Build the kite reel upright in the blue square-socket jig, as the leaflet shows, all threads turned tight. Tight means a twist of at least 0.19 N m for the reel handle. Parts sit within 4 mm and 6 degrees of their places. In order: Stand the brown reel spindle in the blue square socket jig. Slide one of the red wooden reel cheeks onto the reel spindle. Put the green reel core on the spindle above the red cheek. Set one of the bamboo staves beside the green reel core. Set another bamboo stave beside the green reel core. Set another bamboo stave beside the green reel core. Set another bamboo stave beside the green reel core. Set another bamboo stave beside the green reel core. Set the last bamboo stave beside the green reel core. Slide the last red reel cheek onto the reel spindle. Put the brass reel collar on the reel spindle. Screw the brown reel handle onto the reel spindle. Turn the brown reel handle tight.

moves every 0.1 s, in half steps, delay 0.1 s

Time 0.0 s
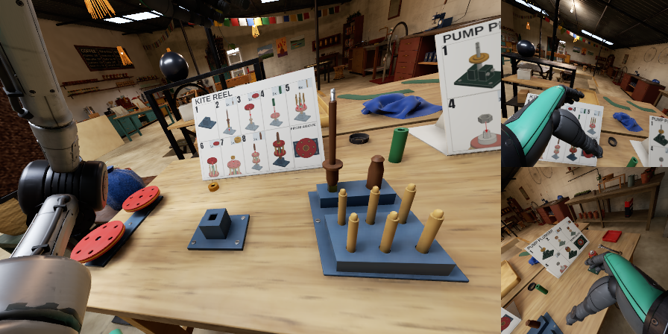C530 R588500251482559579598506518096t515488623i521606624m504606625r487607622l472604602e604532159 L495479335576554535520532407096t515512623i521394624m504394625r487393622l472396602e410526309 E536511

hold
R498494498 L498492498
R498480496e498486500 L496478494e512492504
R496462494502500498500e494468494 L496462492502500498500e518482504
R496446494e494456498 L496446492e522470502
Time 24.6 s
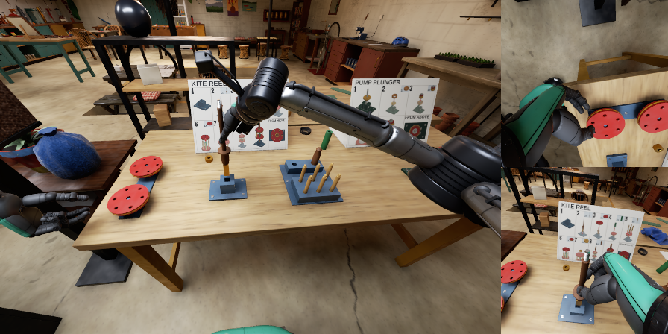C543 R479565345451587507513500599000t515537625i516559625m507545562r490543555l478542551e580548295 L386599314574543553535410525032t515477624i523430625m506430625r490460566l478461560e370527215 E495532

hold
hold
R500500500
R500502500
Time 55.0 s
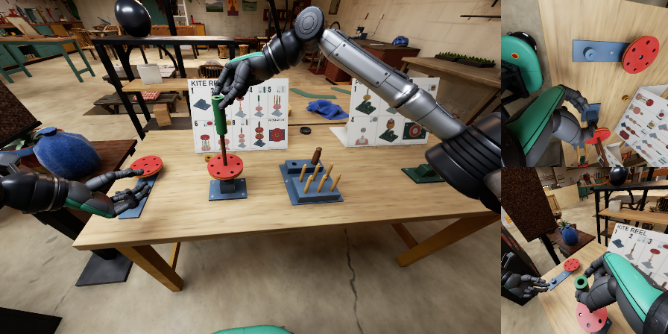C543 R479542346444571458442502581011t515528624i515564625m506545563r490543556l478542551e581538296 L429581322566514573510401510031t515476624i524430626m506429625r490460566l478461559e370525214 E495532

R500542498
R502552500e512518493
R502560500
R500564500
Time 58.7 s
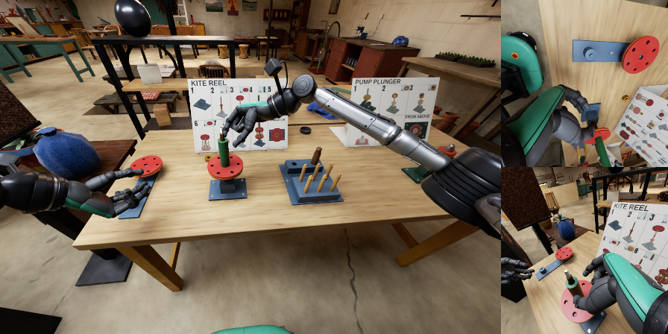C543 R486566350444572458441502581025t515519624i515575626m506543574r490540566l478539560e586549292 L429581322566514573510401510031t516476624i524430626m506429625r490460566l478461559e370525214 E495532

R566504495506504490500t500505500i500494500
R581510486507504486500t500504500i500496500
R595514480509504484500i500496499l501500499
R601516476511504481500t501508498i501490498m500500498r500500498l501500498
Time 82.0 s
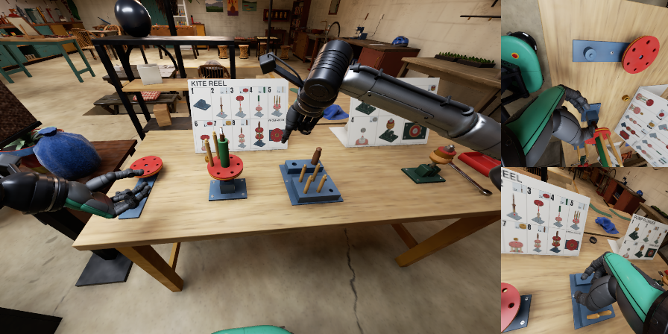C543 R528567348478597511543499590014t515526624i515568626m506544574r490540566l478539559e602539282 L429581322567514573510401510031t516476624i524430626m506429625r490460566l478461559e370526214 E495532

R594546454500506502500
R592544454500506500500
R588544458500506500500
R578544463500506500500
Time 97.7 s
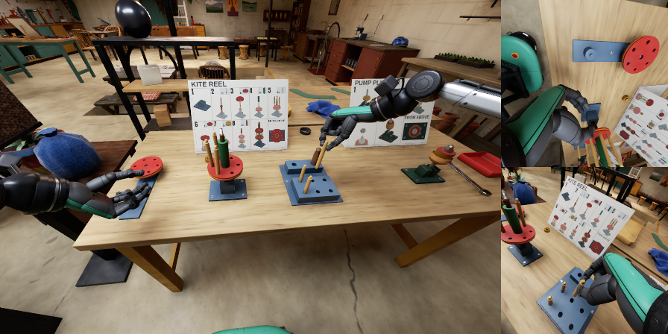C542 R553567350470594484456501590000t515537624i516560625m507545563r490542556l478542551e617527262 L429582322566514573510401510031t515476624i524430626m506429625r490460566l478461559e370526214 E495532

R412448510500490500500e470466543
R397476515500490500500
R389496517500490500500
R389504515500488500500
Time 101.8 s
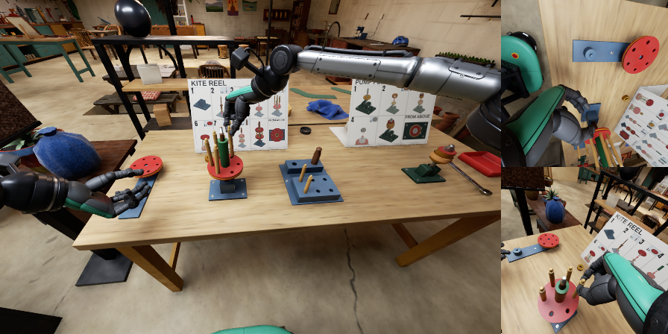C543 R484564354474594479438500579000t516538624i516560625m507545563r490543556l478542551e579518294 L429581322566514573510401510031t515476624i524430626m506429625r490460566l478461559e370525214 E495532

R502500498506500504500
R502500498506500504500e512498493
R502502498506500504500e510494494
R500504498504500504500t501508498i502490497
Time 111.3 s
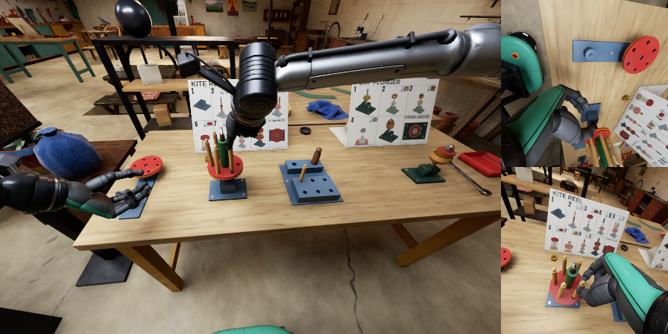C543 R486563337468594507521500598001t515536624i516558625m507545563r489542556l478542550e579506289 L429581322566514573510401510031t515476624i524430626m506429625r490460566l478461559e370525214 E495532

hold
R500500500
hold
R500504500
R500508498502500498500t502509498r500501500
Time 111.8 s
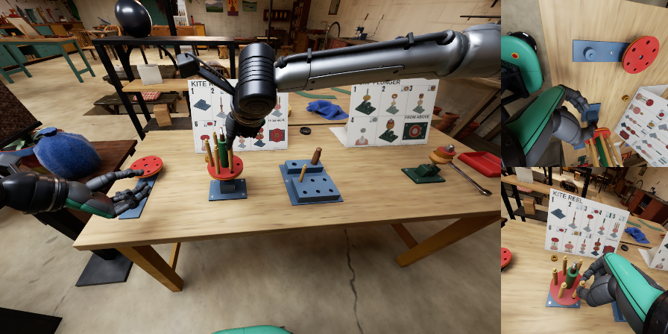C543 R485563337467594507521500598001t515536624i516558625m507545563r489542556l478542550e579506289 L429581322566514573510401510031t515476624i524430626m506429625r490460566l478461559e370525214 E495532

R500512498
R500512498502500498500
hold
R500502498
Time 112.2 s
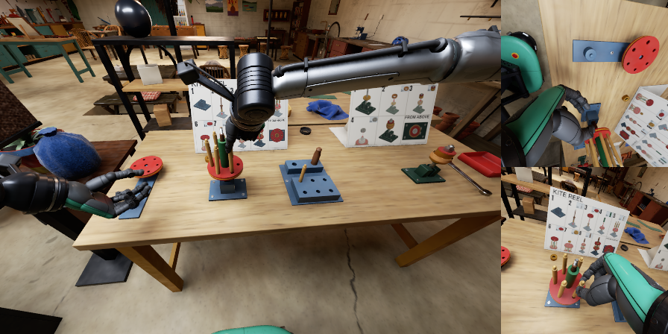C543 R486566337468595508521498598001t516535624i516558625m507545563r490543556l478542550e578507290 L429581322566514573510401510031t516476624i524430626m506429625r490460566l478461559e370525214 E495532

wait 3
R500502500
R500504498
R500504498
R500504498
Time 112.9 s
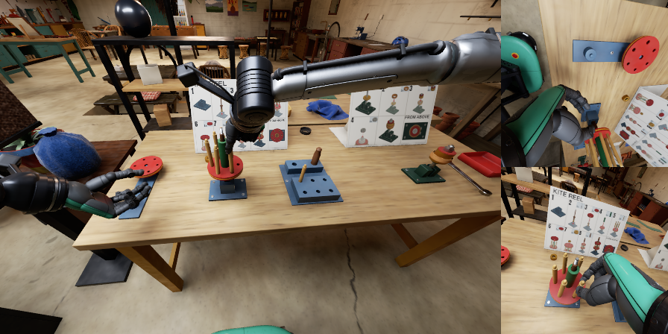C543 R485566337469595508521498598001t516535624i516558625m507545563r490543556l478542550e578507290 L429581322566514573510401510031t515476624i524430626m506429625r490460566l478461559e370525214 E495532

R500504500
Rt501507498i501493498
Rt500502499i500498499
Rt500499500i500501500
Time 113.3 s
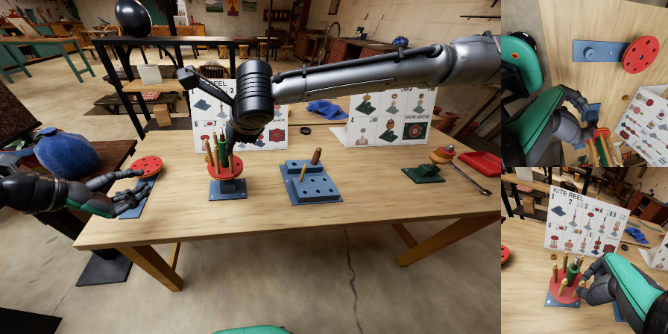C543 R485567337469595508521498598001t516535624i516558625m507545563r490543556l478542550e578508290 L429581322566514573510401510031t515476624i524430626m506429625r490460566l478461559e370525214 E495532

Rt500499500i500501500
Rt500498500i500502500
Rt500498500i500502500
Rt500495500i499505500m500500502r500499501l500499501
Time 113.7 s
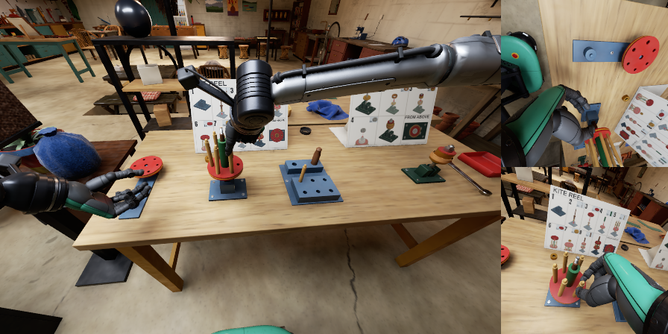C543 R485567337468595508521498598004t516533624i516560625m507545563r490543556l478542550e578508290 L429581322566514573510401510031t515476624i524430626m506429625r490460566l478461559e370525214 E495532

Rr500499502l501497503
Rt499497500m500499507r500498506l500499504
Ri500502500m500499504r500499504l501499503
Ri500501500m500498505r500499506l501499505
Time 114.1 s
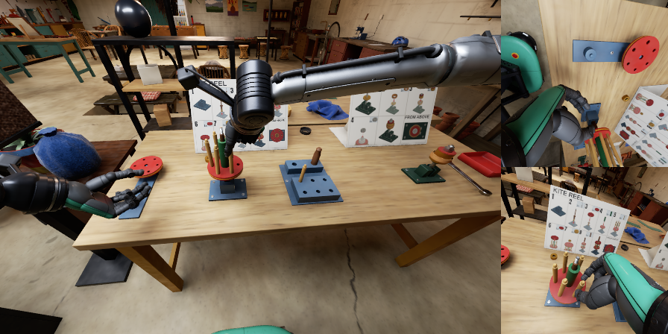C543 R485567337468595508521498598010t516529625i515564625m507544566r490542559l478540553e578508290 L429581322566514573510401510031t515476624i524430626m506429625r490460566l478461559e370525214 E495532

Rm500499504r500499505l501499504
Rr500499503l500500504
Rm499500502r500500502
R500496498m499501502
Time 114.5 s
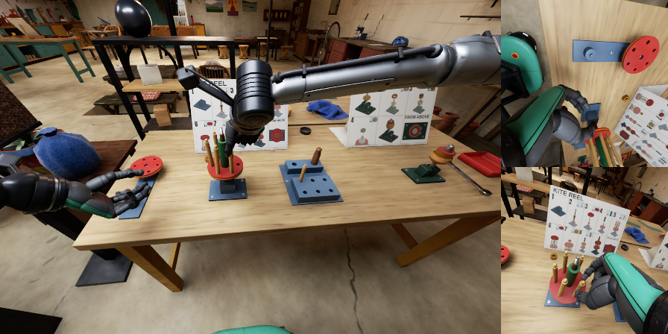C543 R485567337468595508521498598010t515529625i515566626m507542572r490540565l478539559e578508290 L429581322566514573510401510031t515476624i524430626m506429625r490460566l478461559e370525214 E495532

R502484498
R504472496t500497500i500502500e504484490
R514470499
R528480501500498500500
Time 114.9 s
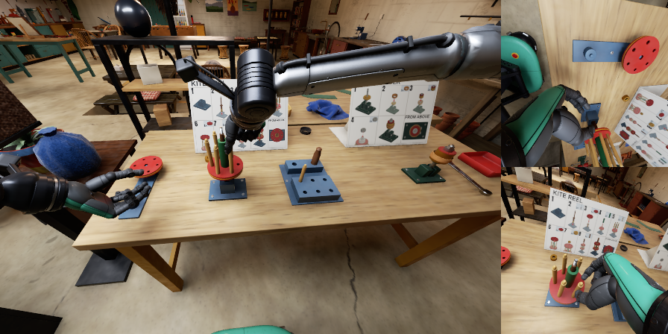C543 R487563336469595508521498598014t515526625i516567626m506543574r490540566l478539559e579505289 L429581322566514573510401510031t515476624i524430626m506429625r490460566l478461559e370525214 E495532

R552500508500494500500m500500501
R575520513500490500500
R595532518498490500500e582536460
R607536519498488500500e586536448
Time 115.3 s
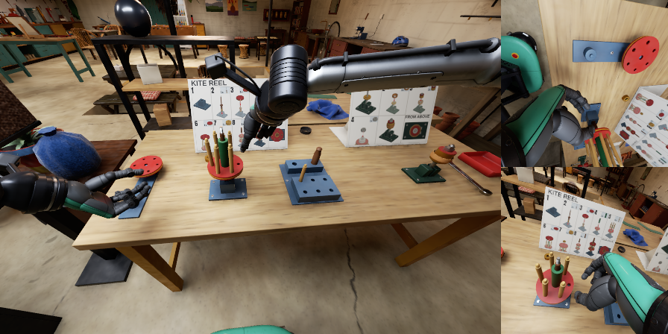C543 R497564339468595507516498599014t515526624i516567626m506543574r490540566l478539559e588508285 L429581322566514573510401510031t515476624i524430626m506429625r490460566l478461559e370525214 E495532

R611538519500488500500e582540442
R613538519500488500500
R613538519498488500500
R611538519498488500500
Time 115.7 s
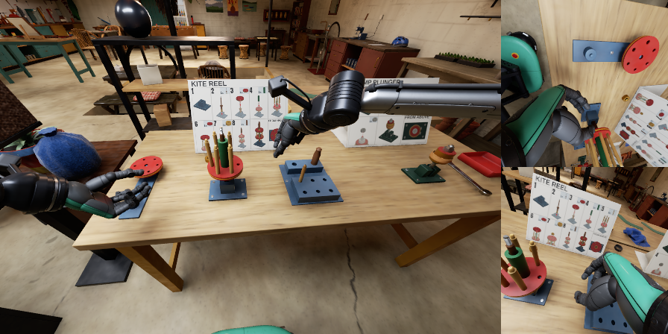C543 R522573344467595503507500600014t515526624i516568626m506543575r490540566l478539559e608519272 L429581322566514573510401510031t515476624i524430626m506429625r490460566l478461559e370525214 E495532

R605536517500488500500
R597538516500490498500
R571544513500492498500e523522469
R540554508e509514488
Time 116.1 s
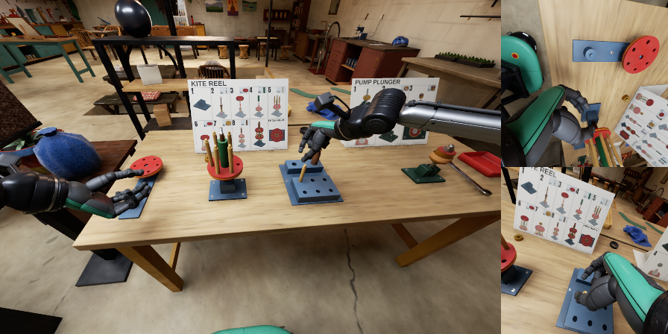C543 R539580348468595500500500600014t515526624i515568626m506543575r490540566l478539559e615526264 L429581322566514573510401510031t515476624i524430626m506429625r490460566l478461559e370525214 E495532

R516554503500498500500e502512498
R506552500e498510506
R502542500
R500534500
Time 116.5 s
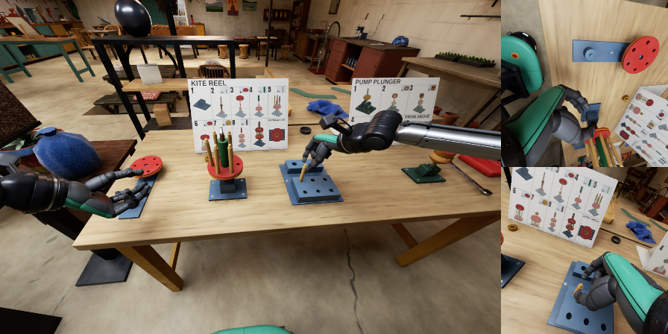C543 R543591348468595499498501600014t515526624i516568626m506543575r490540566l478539559e616528263 L429581322566514573510401510031t515476624i524430626m506429625r490460566l478461559e370525214 E495532

R498518500
hold
R500500500
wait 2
R500498500
R500498500500498498500t500503500i500497500
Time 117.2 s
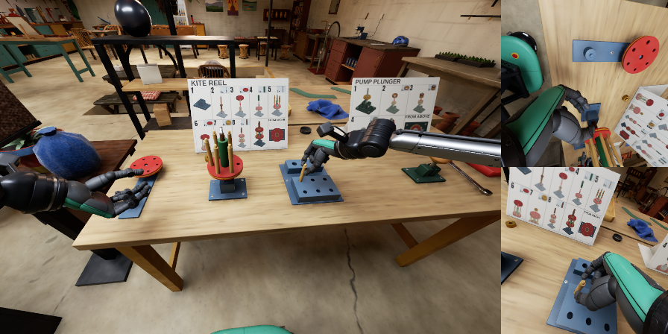C543 R542594348468595499499500600014t515526624i516568626m506543575r490540566l478539559e616529264 L429581322566514573510401510031t515476624i524430626m506429625r490460566l478461559e370525214 E495532

Rt500506500i500495500
Ri500495500
Rt500505500i500494500
Rt500505500i500494500
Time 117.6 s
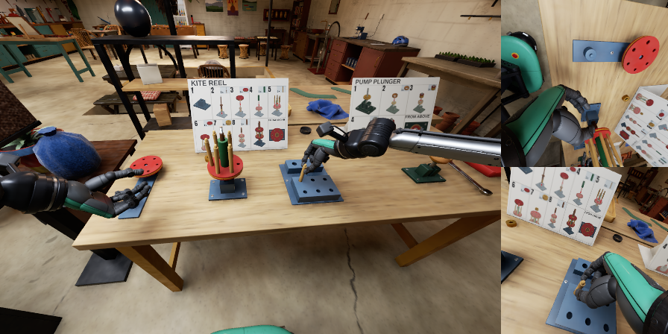C543 R543594348468595499498500600006t515532625i516562626m506543575r490540566l478539559e616529264 L429581322566514573510401510031t515476624i524430626m506429625r490460566l478461559e370525214 E495532

Rt500504500i501494500
Rt500505500i501494500
Rt500503499i501496499
Rt500507497i501492497m500500498r500500498l501500498
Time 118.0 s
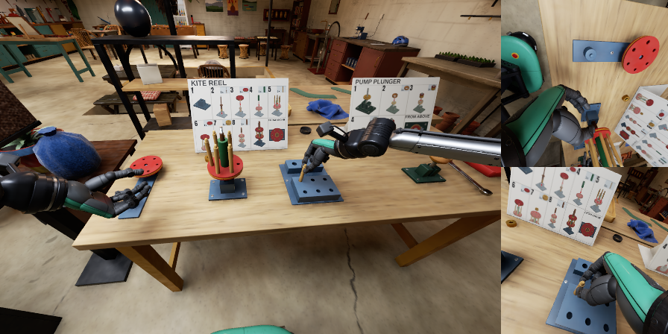C543 R543594348468595499498500600001t515534625i516558627m506543575r490540566l478539559e616529264 L429581322566514573510401510031t515476624i524430626m506429625r490460566l478461559e370525214 E495532

Rt500511496i501490496m500500497r500500497
Rt501511496m500500497r500500497l501501497
Rt502511497i502490497m500500497r500500497
Rm500500497r500500497l501500498
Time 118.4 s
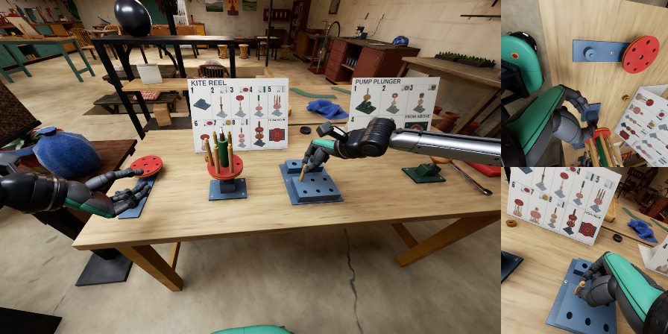C543 R543594348468595499498500600000t515535624i516557626m506544571r490540563l479540556e616529264 L429581322566514573510401510031t515476624i524430626m506429625r490460566l478461559e370525214 E495532

Rm500500497r500500497l500500498
hold
Ri501489496m500500497r500501497l500500498
R500490500
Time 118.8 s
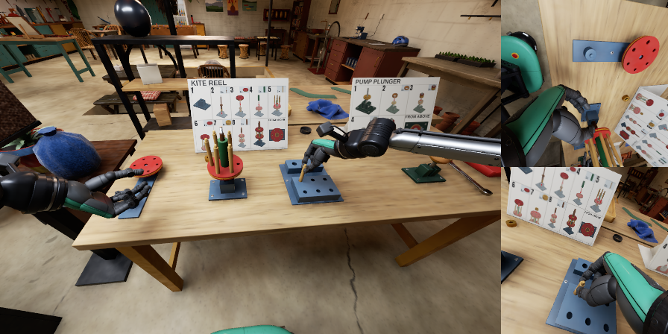C543 R543594348468595499498500600000t515535624i517557626m506544568r490541559l479540554e616529264 L429581322566514573510401510031t516476624i524430626m506429625r490460566l478461559e370525214 E495532

R500472500m500500497r500501497l500501498
R500454500
R500442500m500500497r500501498l500501498
R500430500
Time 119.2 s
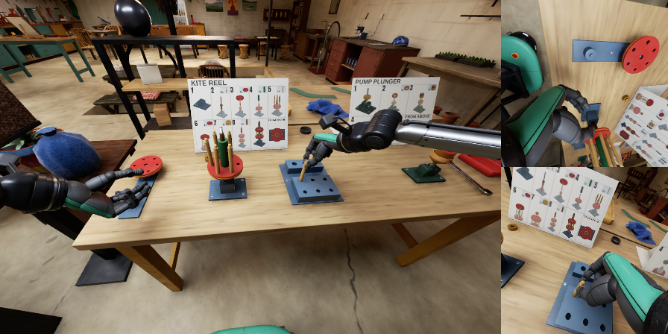C543 R543588348468595499498500600000t515535624i516557626m506544565r490541557l478541552e616528263 L429581322566514573510401510031t515476624i524430626m506429625r490460566l478461559e370525214 E495532

R500414500
R494400498t503510497m500501499r499501499l500501500e498472494
R484392499
R460402500
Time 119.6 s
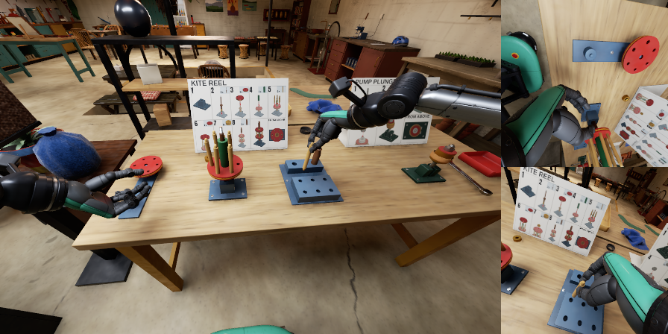C543 R541567349469595499498500600001t516535624i516557626m506545563r490543556l478542551e616523262 L429581322566514573510401510031t515476624i524430626m506429625r490460566l478461559e370525214 E495532

R426428501
R398460502e454452554
R384488503e443454563
R382504501e437460563
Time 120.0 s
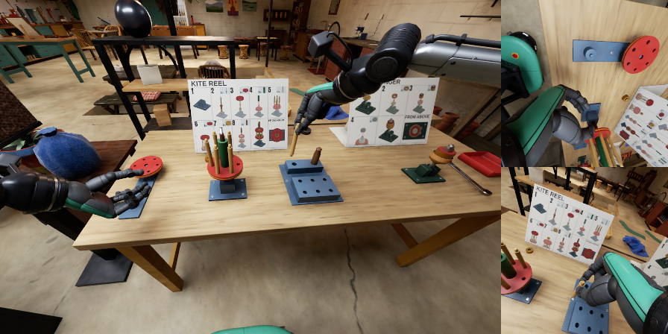C543 R527558348469595499498500600001t516535624i516557626m506545563r489543556l478542551e610517268 L429581322566514573510401510031t515476624i524430626m506429625r490460566l478461559e370525214 E495532

R384508501e435470561
R394508501e432474555
R410510500
R426512499
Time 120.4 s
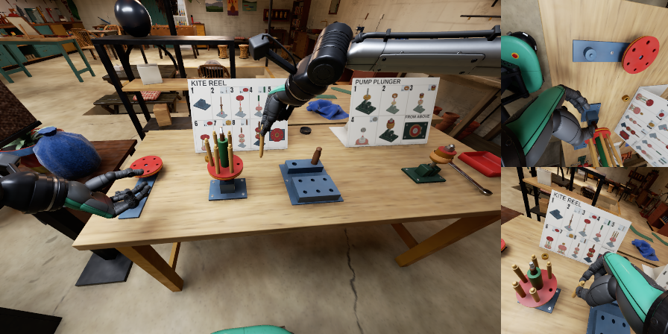C543 R505559347469595499498501600001t516535624i516557626m506545563r489543556l478542551e597509280 L429581322566514573510401510031t515476624i524430626m506429625r490460566l478461559e370525214 E495532

R436512499
R448514496
R458514496
R472510499
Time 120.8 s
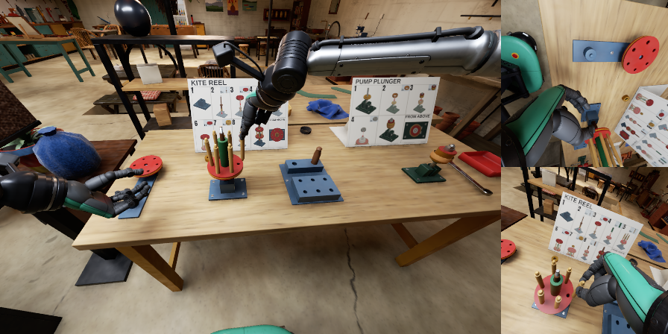C543 R491562346469595499498500600001t516535624i516557626m506545563r489543556l478542551e585508287 L429581322566514573510401510031t515476624i524430626m506429625r490460566l478461559e370525213 E495532

R486504499
hold
hold
hold
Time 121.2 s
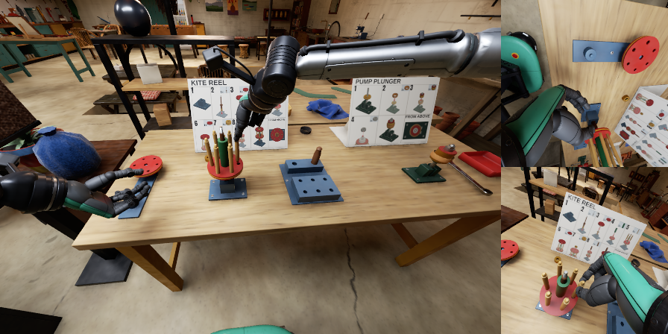C543 R489563346469595499498500600001t516535624i516557626m506545563r489543556l478542551e584508288 L429581321566514573510401510031t515476624i524430626m506429625r490460566l478461559e370525213 E495532

R502504500500502500500e498494498
R502510500
R500512500502500500500
R500510500
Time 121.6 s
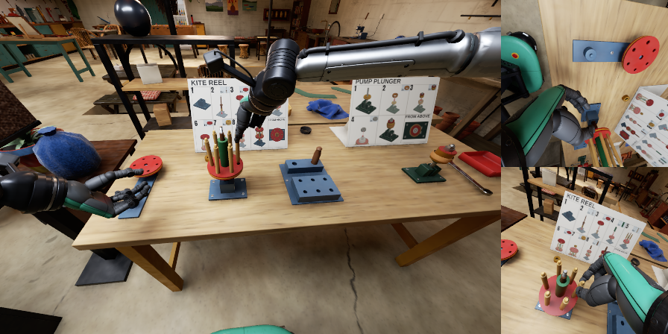C543 R490564346469595500499500600001t516535624i516557626m506545563r489543556l478542551e584507288 L429581321566514573510401510031t515476624i524430626m506429625r490460566l478461559e370525213 E495532

R502506500
hold
hold
hold
R500502498 L488502509498502502500
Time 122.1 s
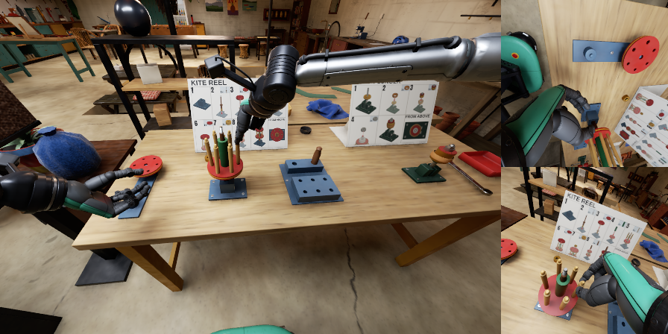C543 R490565346469595500498499600001t516535624i516557626m506545563r489543556l478542551e584508288 L429581322566514573510401510031t515476624i524430626m506429625r490460566l478461559e370525213 E495532

R500504498 L473506519496504504500
R498506500 L455510532494506506500
R498506500 L444512540494508508500
R500506500 L430516551492508510500
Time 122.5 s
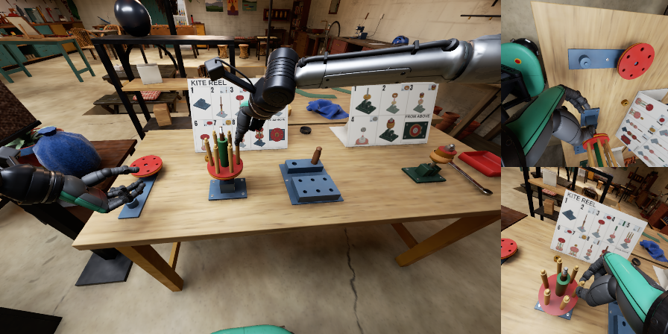C543 R490566346469595500498499600001t516535624i516557626m506545563r489543556l478542551e584508288 L422583326568518571513402513031t515476624i524430626m506429625r490460566l478461559e369529215 E495532

Rt501508498i501492498 L420518558490510510500
Rt500503499i500497499 L415520562491510512500
Rt500499500i500501500 L413520562491510512500e517582563
Rt500499500 L413520562489510513500e525570575
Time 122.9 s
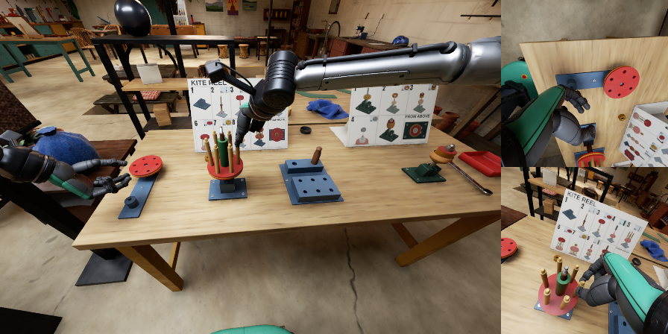C543 R490567346469595500498499600002t516534624i516557626m506545563r489543556l478542551e584509288 L406587336572528564521404518031t516476624i524430626m506429625r490460566l478461559e369544223 E495532

Rt500498500i500502500 L415522562489510515500
Rt501498500i500502500 L421526562491510514500
R500496500t500495500i499507500m500500502r500499501l500499501 L429532559491508512500
R502484500r500499502l500500503 L454548546492506510500
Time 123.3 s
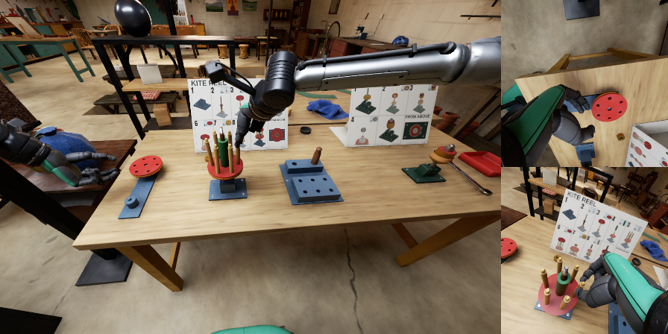C543 R490567346469595500498499600006t516532625i516560626m506545563r489543556l478542551e584509288 L389592347574538555530408523031t516476624i524430626m506429625r490460566l478461559e375556240 E495532

R504474500m500499507r500500505l500499504 L479562533t499500501
R512470497500502502500m500499504r500499504l501498506 L501566522
R522476495500502506500i500500499m500498505r500499507l501499503 L513556515
R544496494500504510500m500499504l501500502 L523538515
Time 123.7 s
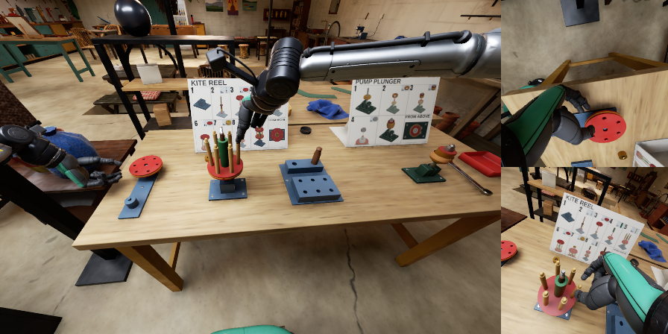C543 R492562346467595501499499600011t516528625i515566626m506543569r490541562l478540557e586508286 L385606353574542552534409525032t515476625i524430626m506429625r490460566l478461559e382561252 E495532

R566516495501506514500r500499503l501500502e564520463 L529520519500500502500
R584530494501508518500m500500502r500500502l500500501 L529506521
R592530492501508522500m500501502l500499501 L527500517
R588530490501506520500 L514500509
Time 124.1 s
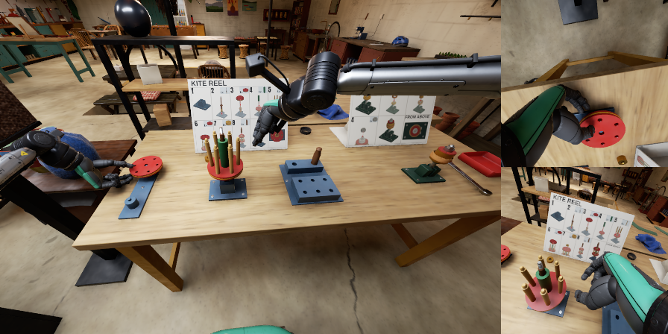C543 R504566346458591502504499600011t516528625i516566625m506542572r490540566l478540558e597512281 L390609357574542552534409525032t515476625i524430626m506429625r490460566l478461559e384562254 E495532

R574526491501506518500
R554520494501504512500m500500501l501500501 L500500500
R536514496500504508500m500500501
R520506499
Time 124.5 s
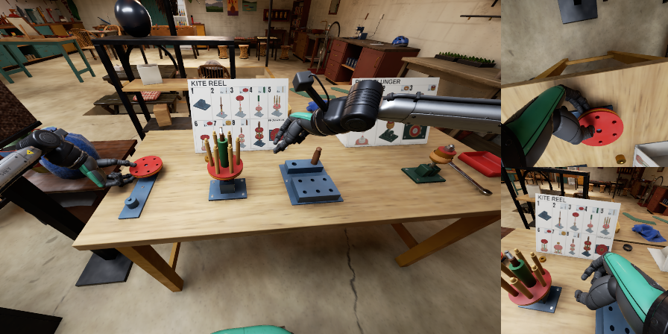C543 R518570345448585504508500600011t516528625i516566625m506543574r490541566l479539559e611522269 L391609358574543552534410525032t515476625i524430626m506429625r490460566l478461559e385563256 E495532

hold
hold
hold
L498498498
Lt500496500i500504500m500502501
